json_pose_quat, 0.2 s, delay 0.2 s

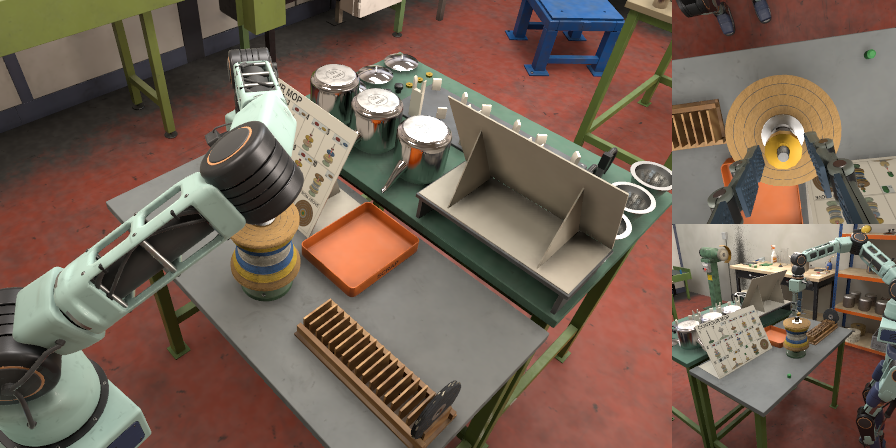R 549 91 283, 0 1 -100, 4 100 1, 49. Base. Camera -34 -514 1046, 57 40 -71, 61 -79 4
{"arm": {"position": [0.549, 0.091, 0.283], "rotation": [0.001, 0.020, 1.000, 0.003], "gripper": 0.049}, "base": [0.000, 0.000, 0.000]}

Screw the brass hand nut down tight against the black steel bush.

{"arm": {"rotation": [0.001, 0.014, 1.000, 0.003], "gripper": 0.030}}
